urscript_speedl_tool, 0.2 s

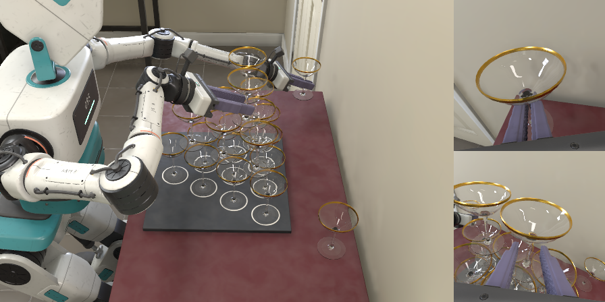R 45 728 1027, 81 47 35, 40 -1 -92, 40. L 292 972 1492, 83 47 28, 32 0 -95, 7. Base. Camera 1041, 0 65 76, 100 0 0

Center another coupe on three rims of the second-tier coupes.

speedl(in_tool([-0.020, 0.038, -0.134, 0.00, 0.00, 0.00]), a=5) # right
rq_move(175) # right
speedl(in_tool([0.083, 0.030, -0.189, -0.05, 0.00, 0.04]), a=5) # left
rq_move(255) # left
set_base([0.000, 0.000, 0.00])
